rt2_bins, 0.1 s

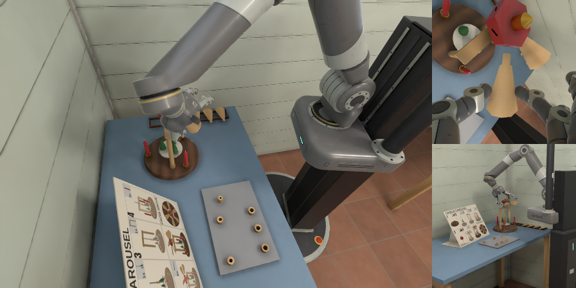R 540 54 274, -12 -56 -82, -43 -72 55, 34, tips 0 -31 176, 30 102 173, 0 27 178, -30 100 174. Base. Camera 473 573 774, -4 -65 -76, -100 -1 6

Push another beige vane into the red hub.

0 129 127 128 128 128 130 222 128 128 128 128 128 128 128 128 128 128 128 128 128 128 128
